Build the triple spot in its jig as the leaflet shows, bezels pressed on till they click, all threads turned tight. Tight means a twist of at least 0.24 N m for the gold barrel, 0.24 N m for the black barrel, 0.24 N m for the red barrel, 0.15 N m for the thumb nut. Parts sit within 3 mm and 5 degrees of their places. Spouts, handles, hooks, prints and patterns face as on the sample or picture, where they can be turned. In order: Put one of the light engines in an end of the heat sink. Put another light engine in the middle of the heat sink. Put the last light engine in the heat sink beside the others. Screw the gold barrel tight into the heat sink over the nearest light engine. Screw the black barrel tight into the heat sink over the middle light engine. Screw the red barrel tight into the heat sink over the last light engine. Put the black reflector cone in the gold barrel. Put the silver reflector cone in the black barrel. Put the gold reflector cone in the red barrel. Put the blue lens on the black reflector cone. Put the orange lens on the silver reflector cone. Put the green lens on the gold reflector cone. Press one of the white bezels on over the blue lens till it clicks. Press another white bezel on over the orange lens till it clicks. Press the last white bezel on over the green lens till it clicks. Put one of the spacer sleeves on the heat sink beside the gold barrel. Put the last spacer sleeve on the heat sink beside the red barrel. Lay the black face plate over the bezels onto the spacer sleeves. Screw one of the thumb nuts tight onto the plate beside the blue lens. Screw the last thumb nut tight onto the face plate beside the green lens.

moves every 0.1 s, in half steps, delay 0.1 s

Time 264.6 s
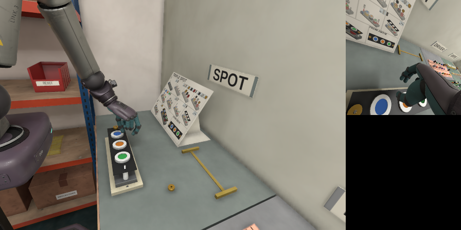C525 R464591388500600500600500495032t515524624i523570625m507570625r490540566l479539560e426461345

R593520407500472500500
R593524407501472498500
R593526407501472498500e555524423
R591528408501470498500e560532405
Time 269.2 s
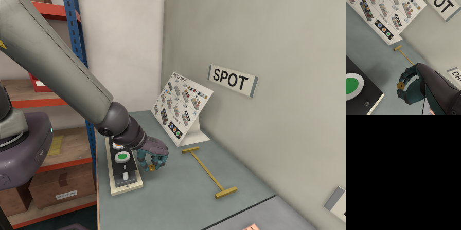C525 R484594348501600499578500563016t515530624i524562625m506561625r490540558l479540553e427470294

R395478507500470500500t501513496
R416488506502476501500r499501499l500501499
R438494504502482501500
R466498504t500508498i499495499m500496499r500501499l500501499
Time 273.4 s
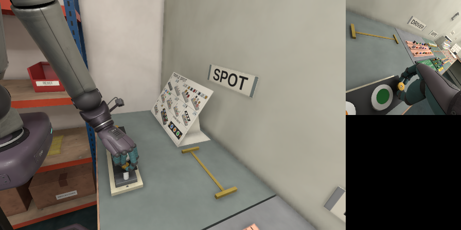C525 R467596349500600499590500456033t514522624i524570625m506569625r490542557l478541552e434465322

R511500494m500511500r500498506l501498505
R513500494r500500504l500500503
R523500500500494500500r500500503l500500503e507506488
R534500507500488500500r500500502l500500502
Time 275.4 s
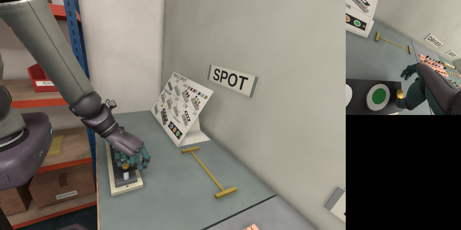C525 R473596351500600500600500497059t512507624i524580625m506580625r490540566l478539560e432465316

R532500506500482500500t505505500e508508484
R531500492500484500500t503507500
R522498481501484498500t500508500
R511498472501484498500t497508500
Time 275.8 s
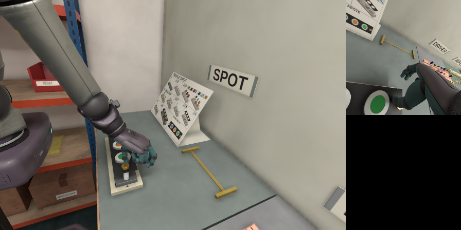C525 R478596352499600500600501507055t522510624i524580625m506580625r490540566l478539560e432466313

R497500469501482498500t493506500
R484500470500482500500t491503500
R470500482500482500500t491498500
R464500495500482500500t493494500
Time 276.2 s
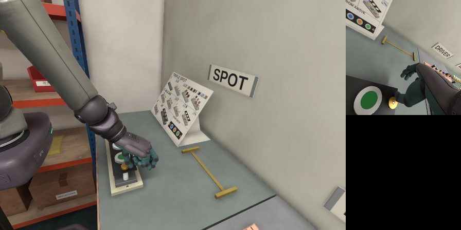C525 R477596348500600500599500517042t516523624i524580625m506580625r490540566l478539560e430466307

R462500509500482500500t495490501
R466502521499482502500t499489501
R477502532499482502500t503490501
R488502538499482502500t507492501
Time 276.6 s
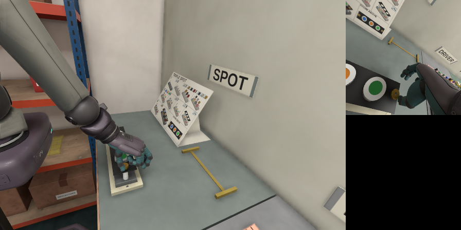C525 R472596350500600499596500527054t506511624i524580625m506580625r490540566l478539560e428465306

R504500536500482500500t509497501
R516500530500482500500t508501500
R526500516502482501500t506505500
R530500505502484501500t504507500
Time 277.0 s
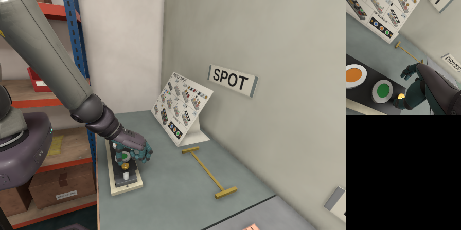C525 R474597356500600499593501538060t517505624i524580625m506580625r490540566l478539560e431466307

R528498489501484498500t501509500
R519498479501484498500t498508500
R507498471501482498500t494507500
R496500466500482500500
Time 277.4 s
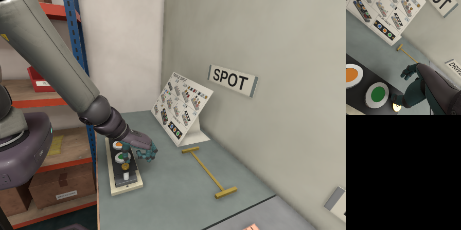C525 R477596354500600500589500546048t525518624i524580625m506580625r490540566l478539560e431468303

R481500471500482500500t489498500
R469500480500482500500t490494500
R461500485t491489500
R460502487t497488501
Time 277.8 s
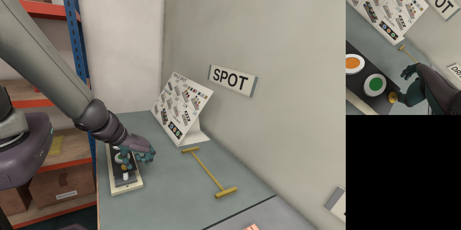C525 R475596350500600500584500555045t510520623i524580625m506580625r490540566l478539560e427469296

R471502493t501489501
R484500496
Rt504500500
Rt504503500
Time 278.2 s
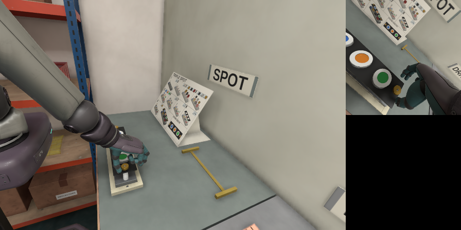C525 R471597349500600500583500555055t512510624i524580625m506580625r490540566l478539560e425469294

hold
hold
R499500504
R496500509
R495500513
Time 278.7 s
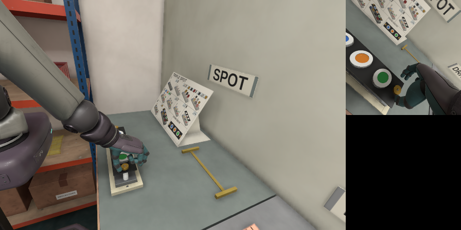C525 R471597350500600500583500555052t515513624i524580625m506580625r490540566l478539560e425469294

R495500513
R495500513
R497500514
R499500515t502502500
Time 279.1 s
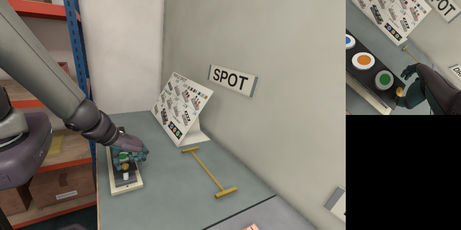C525 R470597352500600500583500555053t514512624i524580625m506580625r490540566l478539560e427469296

R501500515
R503500514
R503498514t501503500
R505498515t501504500
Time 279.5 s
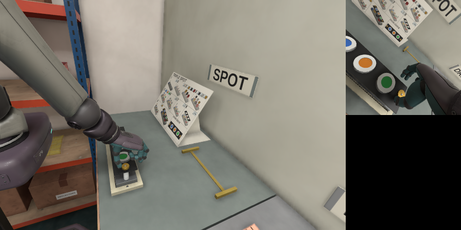C525 R470597354500600500583500555054t515511624i524580625m506580625r490540566l478539560e428468299

R506498513
R508500512t500505500
R512500509
R512500507t499505500
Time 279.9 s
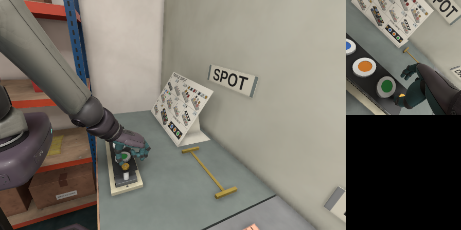C525 R471597357500600500583500555053t517512625i524580625m506580625r490540566l478539560e430468301

R513498505
R514498503t497504500
R513498499
R512500496t496502499
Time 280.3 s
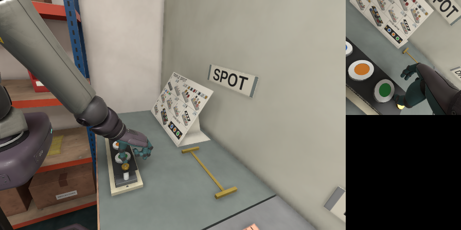C525 R474597358500600500583500555050t518515625i524580625m506580625r490540566l478539560e431468302

R513500494
R512500492t495499499
R511500489t495497500
R508500486t495496500
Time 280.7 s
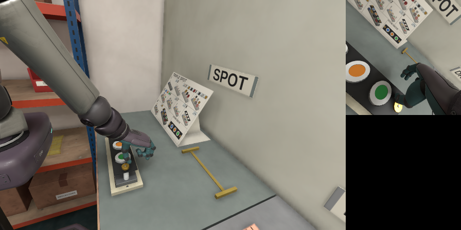C525 R476597357500600500583500555047t516518624i524580625m506580625r490540566l478539560e431469301

R506500485t495495500
R502500484t496495500
R499500485t497494500
R498500484
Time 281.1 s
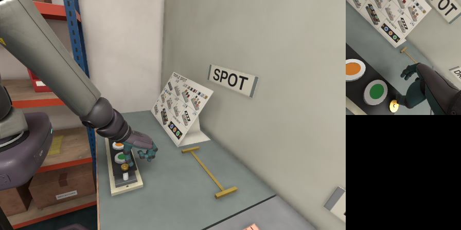C525 R478597355500600500583500555048t514518624i524580625m506580625r490540566l478539560e431469300

R496500483t498492501
R491500484t498491501
R489500485t499489501
R486500486t499488500
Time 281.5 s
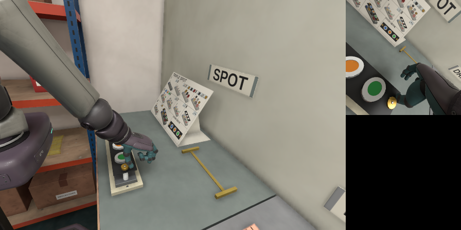C525 R478597353500600500584500555046t514519624i524580625m506580625r490540566l478539560e429469298

R499500502t499487500
Rt501491500
Rt502493500
Rt504497500
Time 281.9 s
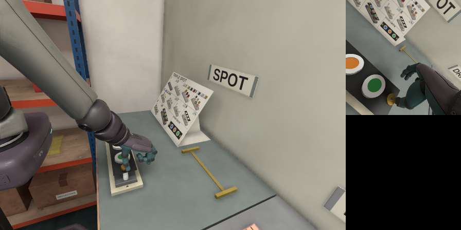C525 R478597352500600500583500555058t511508624i524580625m506580625r490540566l478539560e430469298

R497498501t504499500
Rt505501500
Rt505502500
R497494501t506503500
R497484501t506503500
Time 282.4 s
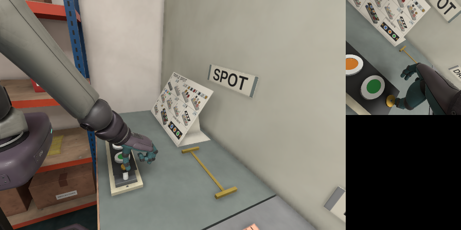C525 R478597352500600500583500555057t512508624i524580625m506580625r490540566l478539560e430469298

R494474500500494500500t504510500i500495500m500495500
R482470497500480500500t502512500
R469476490500468500500t500505500i500495500m500495500
R457486484500458500500t499503500i500495500m500495500
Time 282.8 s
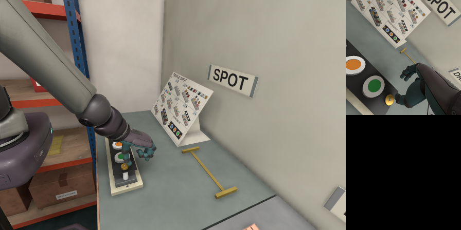C525 R476592352500600499578500563041t516519624i524575625m506575625r490540566l478539560e423467296

R453498482500456500500t499499500i500499500m500499500
R455508483500456500500t500506500i499498500m500498500r500500499l500500499
R466516487502464501500t500502500i500499500r499500500l501500500
R479522492t501506499i500496499m500496499r500500499l501500500
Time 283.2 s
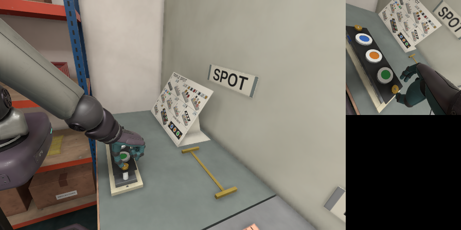C525 R468593349500600499560500580035t515522624i523572625m506572625r490540566l479539559e419473284

R493520497500490500500t500500501i500499500m500499500r500500501
R497516501t500499500
R499510502t500503501i500497501m500496501
R500506500t500505500
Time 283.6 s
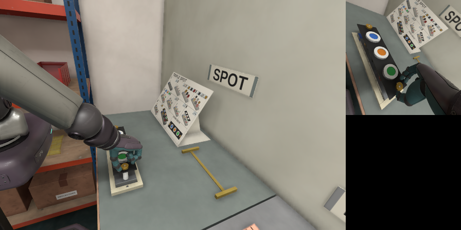C525 R467596349500600499556500583032t515523625i524570625m506570625r490540566l479539559e421475281

R498504499t500505500i500495500m500495500
Rt500506500i500494500m500494500
Ri500494500m500494500
Rt500500499i500494500m500494500
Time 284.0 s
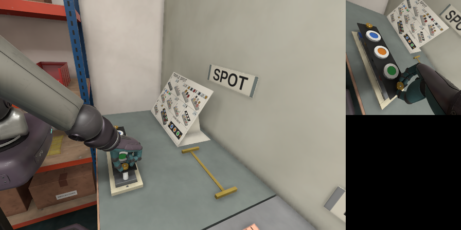C525 R467597349500600499556500583020t515529625i524564626m506562626r490540566l479539559e422476281

Rt500499499i500499499m500494499
Rm500494499
Rt500503499i499496499m500499499
Rt501513497i499491498m500496498r500500498l500501498
R498500499500510500500t501517496i499489498m500494497r500500497l501500497
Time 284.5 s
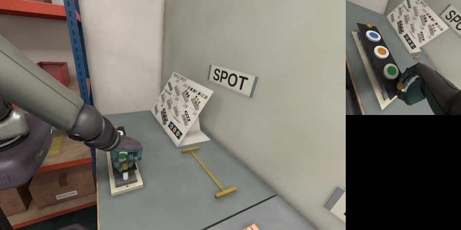C525 R467597349500600499556500583018t515528624i524563626m506558625r490540566l479539559e422476281

R498500499500528500500t502518495i498489497m500492496r500500497l501500497
R498498499500544500500r500500497l501500497
R500498500500554500500t502519494i498488496m499492496r500500497
R500500500500556500500t503517494i498489496r500500497l500500498
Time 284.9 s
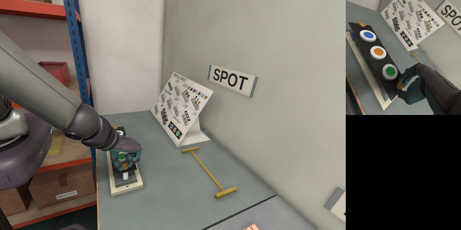C525 R467597349500600500569500572015t513530624i524561626m507558625r490540562l479539555e422472287

R500500500500558500500t505517495i498490497r500500497l500500498
R500500500500558500500t507517495i498492497l500500498e518474565
R498498499498558499500t508520494i498491497m500491496r500501497l500501498
R498498499498558499500t508523492i498490496m500490495
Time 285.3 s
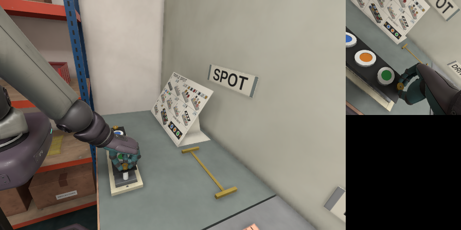C525 R467597349500600500589500545014t511530624i524560625m506558625r490540559l479539553e425467298

R498498499498558499500t509525491i498488495m499489494l500501499
R498500499500558500500r500501499l500501499e526492555
R500500500500558500500t510524491i497489496m499488494
R500500500500558500500t511524491r499501499l500501499
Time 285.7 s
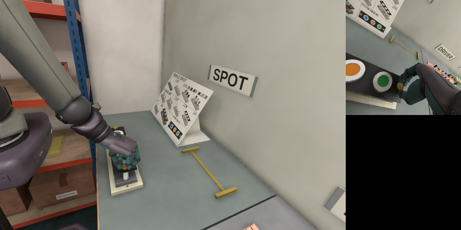C525 R467597349500600500599500513013t510531623i525559625m506558625r490541557l478541551e429465308

R499498502498558499500
R499498502498558499500t512524491r500502499e532508540
R499500502500558500500
R499500502500552500500t514524492i498488496m499487494
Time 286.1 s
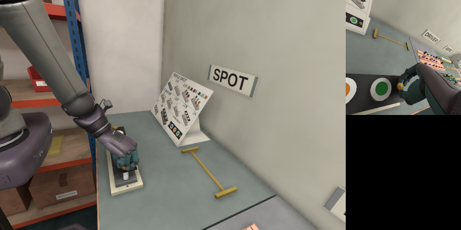C525 R467597349500600499598500479013t510531623i524559625m507559625r490543556l478542551e434466316

R499500502500540500500
R499500502500530500500
R501500503500522500500t515523491i497487495m498486493
R501500503501520498500
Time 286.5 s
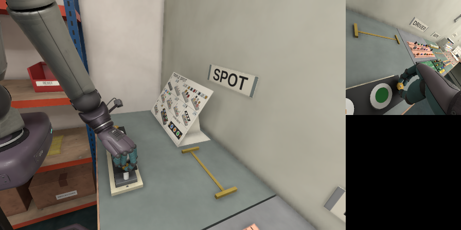C525 R467597349500600499590500457012t510532623i525560626m507559625r490543556l478542551e437467319

R500500504501520498500t517523491m499488494
R500500504502520501500
R502502505502520501500i496486494m500491495
R500500500500498500500
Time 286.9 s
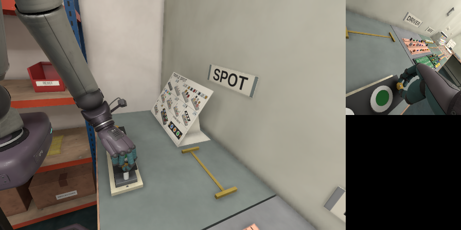C525 R467596348500600499585500447010t510533623i526560626m506556625r490543556l478542551e438467320

Rt507520493i496488495
hold
hold
hold
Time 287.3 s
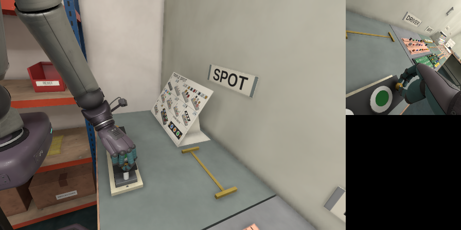C525 R467596348500600499586499448007t513536622i525559625m506556624r490543556l478542551e437467320

R498500499500500500500
hold
hold
R500500500
R498500499
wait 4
Rt504514495i497491497m500494497r499500501l500500501
Rt503503499i499499499m500502499r500498504l500499503
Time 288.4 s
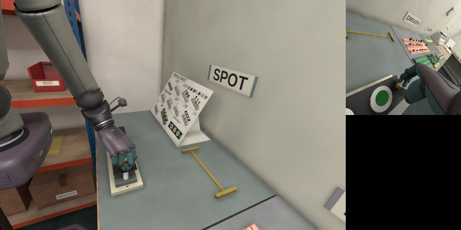C525 R467596348500600499586499448007t513536622i524560625m506556624r490543556l478542551e437467320

Rt502491502i500507500m500511501r500497508l501498507
Rt502487502i500509500m500514501r500499505l501498505
Rt503485502i500510500r500500502
Rt503485502i499505500r500500502l500500502
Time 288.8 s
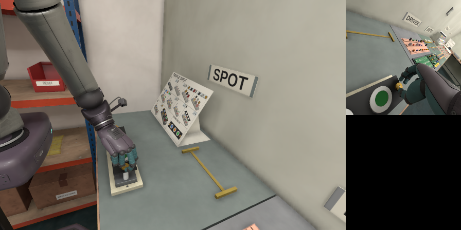C525 R467596348500600499586499448026t514528623i524569625m506569625r490541562l479539557e437466320

Ri499501500
Rt500500501r500500502l500500502
R501496498t499503500r500500502
R500494500t499504500
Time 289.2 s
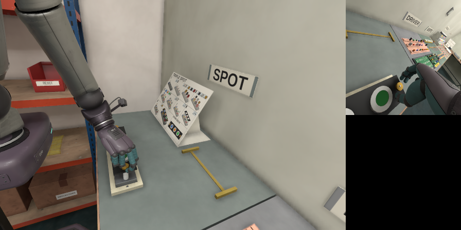C525 R467596348500600499586499448034t516521625i523570625m506570625r490541565l478539559e437467320

R502484501501492498500
R506470502501482498500
R509462504500470500500
R511462504500460500500
